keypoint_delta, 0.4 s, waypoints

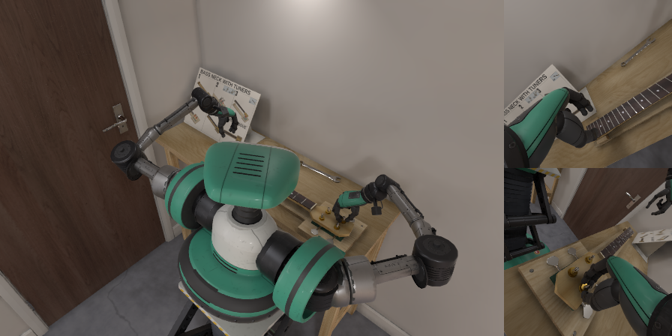R 337 968 834, 0 100 1, -94 0 35, 9, tips 12 35 124, 23 59 125, 6 59 125, -10 41 57, -22 41 52. L -100 810 1164, -1 100 -1, -68 -1 -73, 33, tips 15 -23 124, 23 -71 125, 6 -71 125, -10 -40 66, -21 -39 60. Base. Camera 1890, 0 65 76, 100 0 0

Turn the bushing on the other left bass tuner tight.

R499500499480501491519500507t508514496i499493498m499492496r499502499l500500500 L500500500497499497503499504t500500500i500500499m500500500r500500500l500500500 B500500500
